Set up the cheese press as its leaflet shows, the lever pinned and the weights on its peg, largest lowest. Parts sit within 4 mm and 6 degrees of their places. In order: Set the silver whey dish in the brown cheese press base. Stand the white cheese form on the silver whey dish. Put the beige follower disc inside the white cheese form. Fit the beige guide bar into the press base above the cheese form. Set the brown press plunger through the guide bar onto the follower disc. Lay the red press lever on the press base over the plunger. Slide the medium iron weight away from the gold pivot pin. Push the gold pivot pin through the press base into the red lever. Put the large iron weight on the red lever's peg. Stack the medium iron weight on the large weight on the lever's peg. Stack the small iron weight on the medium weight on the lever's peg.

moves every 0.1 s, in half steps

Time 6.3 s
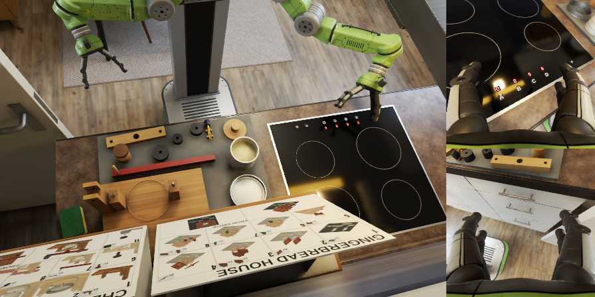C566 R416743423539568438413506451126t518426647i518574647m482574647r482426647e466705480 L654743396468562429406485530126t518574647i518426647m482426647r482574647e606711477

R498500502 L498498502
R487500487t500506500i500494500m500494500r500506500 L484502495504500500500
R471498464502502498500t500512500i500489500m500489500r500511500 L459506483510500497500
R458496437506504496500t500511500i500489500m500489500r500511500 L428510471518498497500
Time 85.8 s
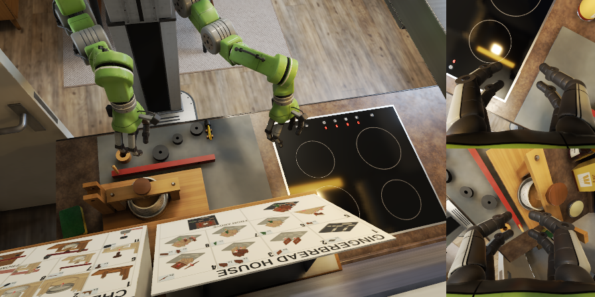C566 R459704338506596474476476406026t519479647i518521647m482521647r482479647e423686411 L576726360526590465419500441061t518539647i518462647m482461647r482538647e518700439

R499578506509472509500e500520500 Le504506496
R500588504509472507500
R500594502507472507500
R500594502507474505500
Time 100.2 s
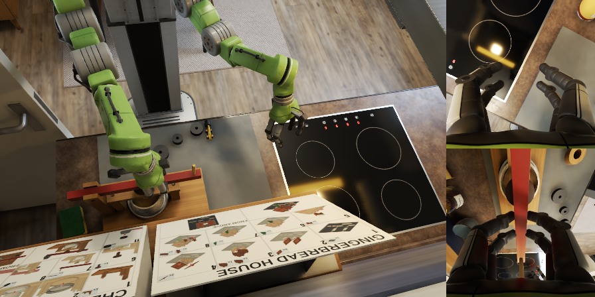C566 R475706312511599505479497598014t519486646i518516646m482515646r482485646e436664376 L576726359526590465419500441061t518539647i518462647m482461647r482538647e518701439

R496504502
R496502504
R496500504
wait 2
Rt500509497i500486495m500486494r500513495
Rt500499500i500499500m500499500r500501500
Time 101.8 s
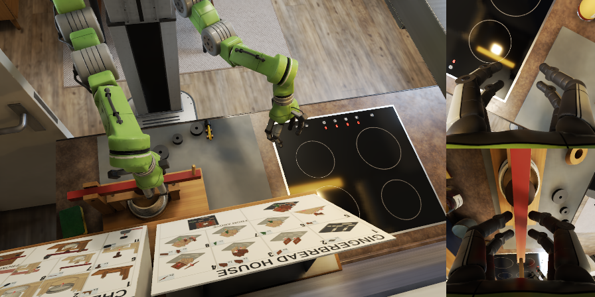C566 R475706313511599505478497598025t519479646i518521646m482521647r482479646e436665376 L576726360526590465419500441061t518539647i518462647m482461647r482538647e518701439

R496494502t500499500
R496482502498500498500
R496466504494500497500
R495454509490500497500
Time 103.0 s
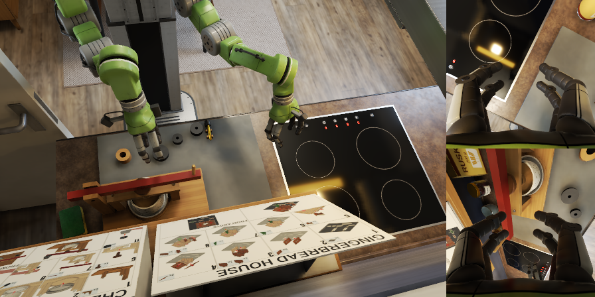C566 R473694333521589460482544588046t519469646i518531646m482531647r482469646e429689403 L576726360526590465419500441061t518539647i518462647m482461647r482538647e518701439

R526512574473502493500
R533528575483500494500
R539548578498500496500
R543566578512502499500
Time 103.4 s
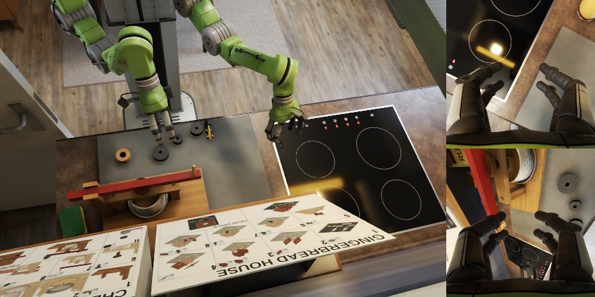C566 R481701348524584452484552584047t519469646i518532646m482532647r482469646e429703417 L576726360526590465419500441061t518539647i518462647m482461647r482538647e518701439

R544576574520502500500
R544582570526500501500
R544584568528500501500
R544582568528500501500
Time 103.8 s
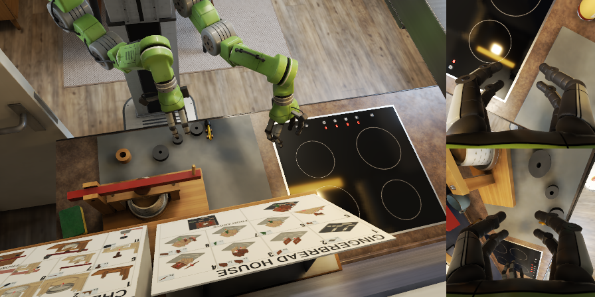C566 R490719362523592467485537592047t519469646i518532646m482532647r482469646e428706423 L576726359526590465419500441061t518539647i518462647m482461647r482538647e518701439

R542582570526500501500
R540580566528502501500
R539582562530502501500
R532578549530500503500
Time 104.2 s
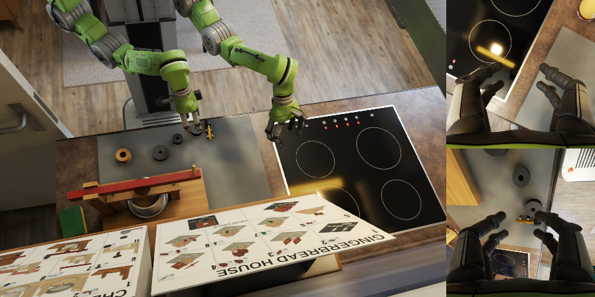C566 R499736376521597486486517597047t519469646i518532646m482532647r482469646e429708426 L576726360526590465419500441061t518539647i518462647m482461647r482538647e518701439

R519568530530500503500
R508550515526500501500
R500532504518500502500
R498518502510500501500
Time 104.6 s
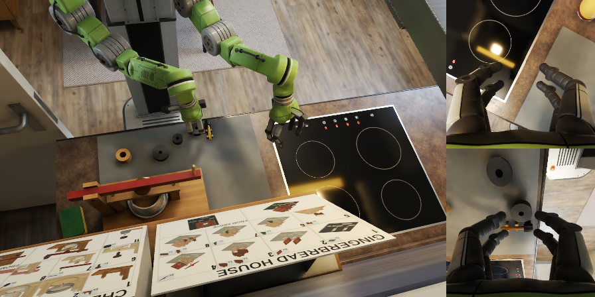C566 R501746379519598502486501599047t519469646i518532646m482532647r482469646e431708424 L576726359526590465419500441061t518539647i518462647m482461647r482538647e518701439

hold
hold
hold
hold
hold
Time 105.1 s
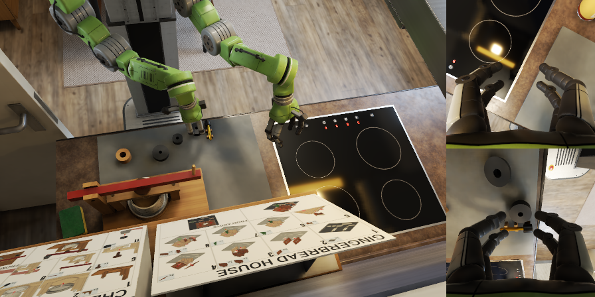C566 R501746379519598503486500599047t519469646i518532646m482532647r482469646e431708423 L576726360526590465419500441061t518539647i518462647m482461647r482538647e518701439

hold
R498498498
hold
R498498500
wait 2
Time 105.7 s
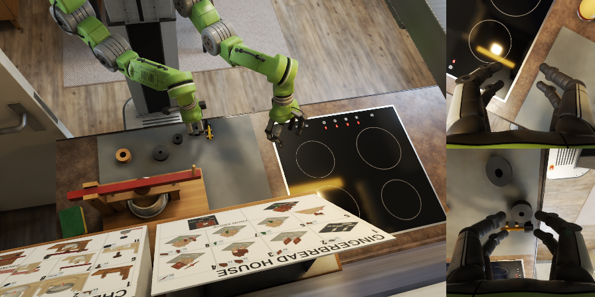C566 R501746379519598503486500599047t519469646i518532646m482532647r482469646e431708423 L576726360526590465419500441061t518539647i518462647m482461647r482538647e518701439

R498514502
R498530504502498502500
R496536504
R496532502500500500500
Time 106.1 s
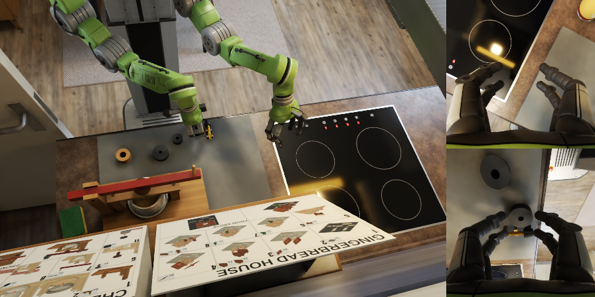C566 R501751379518598504485499599047t519469646i518532646m482532647r482469646e431710423 L576726360526590465419500441061t518539647i518462647m482461647r482538647e518701439

R496528502
R498522502
R498512502
hold
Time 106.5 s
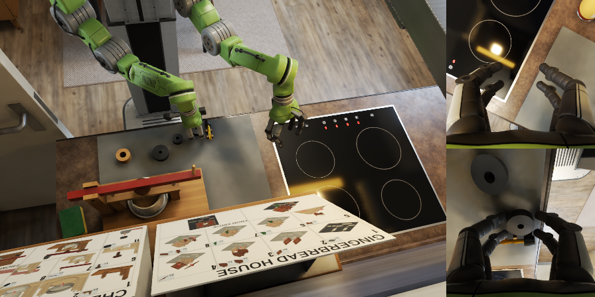C566 R501756379519598504485499599047t519469646i518532646m482532647r482469646e431712424 L576726360526590465419500441061t518539647i518462647m482461647r482538647e518701439

hold
Rt500502500i500498500m500497500r500502500
Rt500508500i500492500m500495500r500508500
Rt500510500i500490500m500495500r500510500
Rt500504500i500495500m500495500r500504500
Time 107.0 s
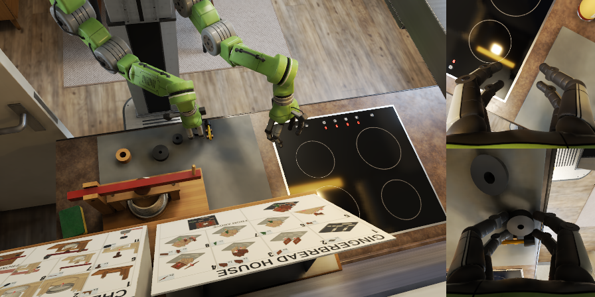C566 R501756379519598503485499599034t519475646i518526646m482528647r482475646e431712424 L576726360526590465419500441061t518539647i518462647m482461647r482538647e518701439

Rt500503500i500495500m500495500r500504500
Rt499500500i500499500m500498500r500501500
Rt500509497i500487496m500488496r500513496
Rt500517494i500476491m500478491r500524491
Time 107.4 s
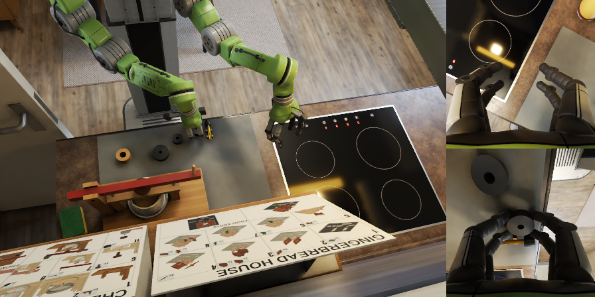C566 R501756379519598503485499599031t518477646i518524646m482523646r482477646e431712424 L576726360526590465419500441061t518539647i518462647m482461647r482538647e518701439

Rt500519493i500473489m500475490r500526489
Rt500516494i500476491m500479492r500523491
Rt500514495i500478492m500481493r500520492
Rt500512495i500480493m500483494r500519493
Rt499512496i500481494m500484495r500517494
Rt499511496i500482494m500485495
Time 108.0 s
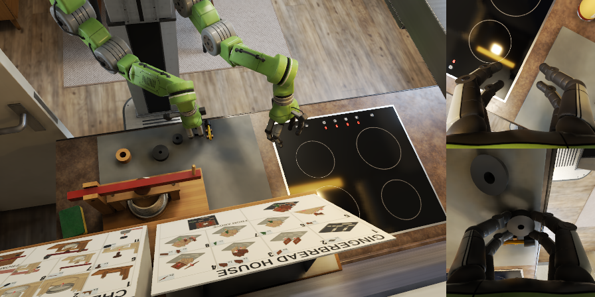C566 R501756379519598503485499599028t519479646i518523646m482522646r482478646e431712424 L576726360526590465419500441061t518539647i518462647m482461647r482538647e518701439

R496496502r500516495
R492494503t500511497
R484494502i500483495m500486496
R478494500
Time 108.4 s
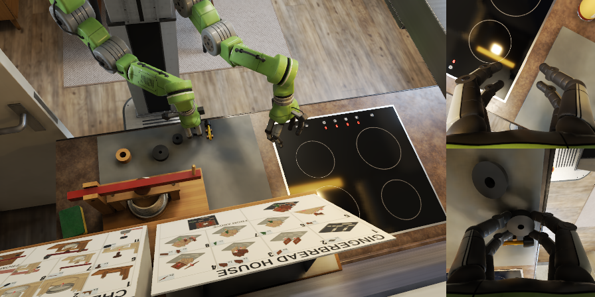C566 R499756379519598503485499599029t519479646i518524646m482522646r482478646e430712424 L576726359526590465419500441061t518539647i518462647m482461647r482538647e518701439

R476496501t500510497m500487496r500515495
R478498500i500484495m500487496r500514495
R484500502t499509497i500485496m500489497r500513496
R490502501t499508497i500486496r500512496
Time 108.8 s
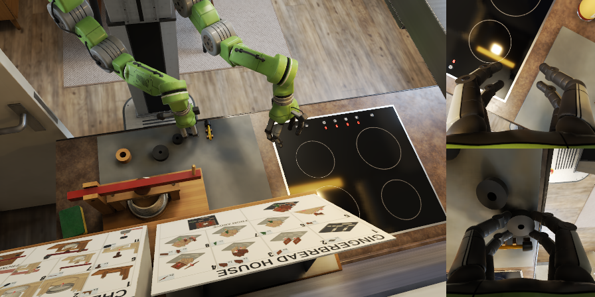C566 R496756379519598503485499599029t519479646i518524646m482523646r482478646e427713425 L576726360526590465419500441061t518539647i518462647m482461647r482538647e518701439

Rm500490497
Ri500487496r500511497
hold
Ri500486496m500489497
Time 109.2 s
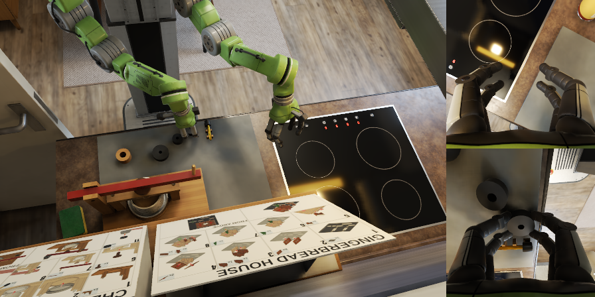C566 R496756379519598503485499599029t519478646i518524646m482523646r482478646e427713426 L576726360526590465419500441061t518539647i518462647m482461647r482538647e518701439

Rt500506498i500489497m500492498r500509497
Rt500502499i500496499m500497499r500503499
Rt500499500i500501500m500501500r500499500
Rt500499500i500502500r500499500
Rt500498500i500502500m500502500r500499500
Rt500498500i500502500m500502500r500498500
Rt500494500i500506500m500506500r500494500
Rt500494500i500507500r500494500
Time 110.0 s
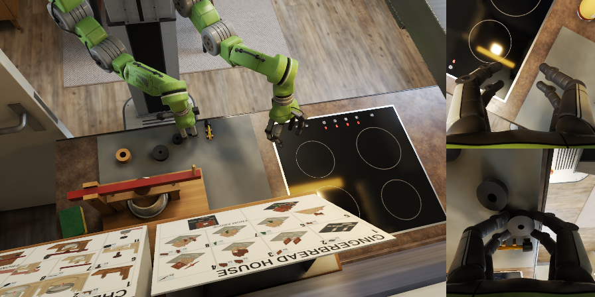C566 R496756379519598503485499599037t519474646i518527646m482526646r482474646e427713425 L576726360526590465419500441061t518539647i518462647m482461647r482538647e518701439

Ri500507500
Ri500505500
Ri500501500
R498496502i500498500
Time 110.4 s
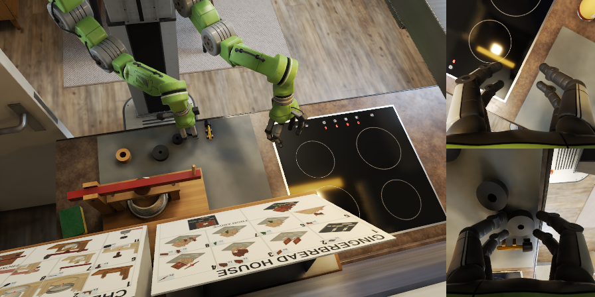C566 R496756379519598503485499599048t519470646i518534646m482530646r482470646e427713425 L576726360526590465419500441061t518539647i518462647m482461647r482538647e518701439

R498490502500498500500
R498474502498492500500
R498460500498484502500t500502500i500498500m500498500r500503500
R502458502496474504500t500504500i500495500m500495500r500505500
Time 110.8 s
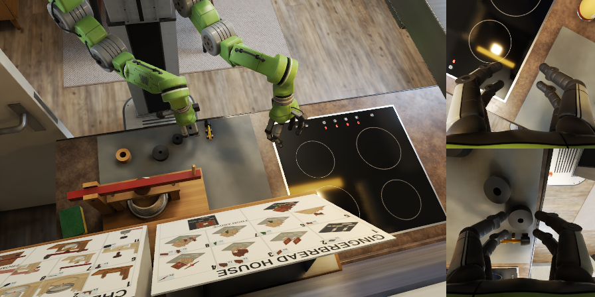C566 R496750379517598504478500597044t519471646i518531646m482530646r482471646e428711425 L576726360526590465419500441061t518539647i518462647m482461647r482538647e518701439

R508466501497464506500
R516478502497452508500t500504500i500495500m500496500r500505500
R522484500497442510500t500504500i500495500m500496500
R522486502497438512500t499500500i500499500m500499500r500501500
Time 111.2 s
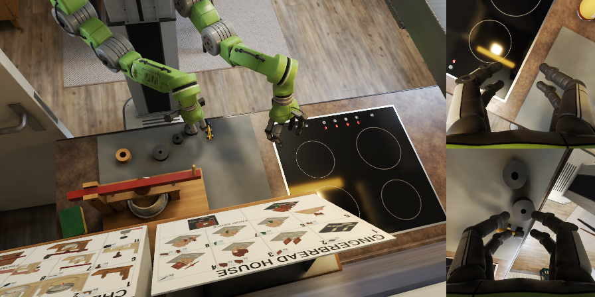C566 R499746379509599506445500583033t519476646i518525646m482524646r482476646e434706421 L576726360526590465419500441061t518539647i518462647m482461647r482538647e518701439

R522486502497436512500t500505499i500492498m500492498r500508498
R525486503499434510500t500501500i500498500m500499500r500501500
R524490501499436510500t500503499i500495499m500496499r500505499e541464485 Le502502498
R525492503501436510500t500507498i500490497m500490497r500510497
